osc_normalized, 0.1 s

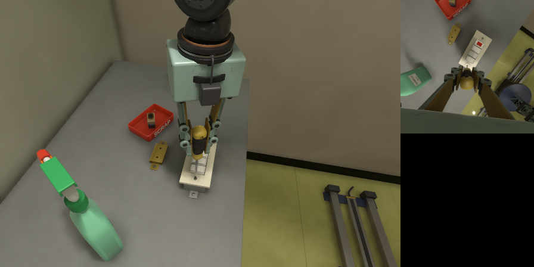R 948 -205 204, 1 0 -100, -93 -37 -1, 30. Base. Camera 904 151 631, 7 -67 -74, -98 -17 5

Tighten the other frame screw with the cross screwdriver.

[-0.003, 0.000, 0.000, -0.005, 0.005, -0.224, 1.00, 0.000, 0.000, 0.000]
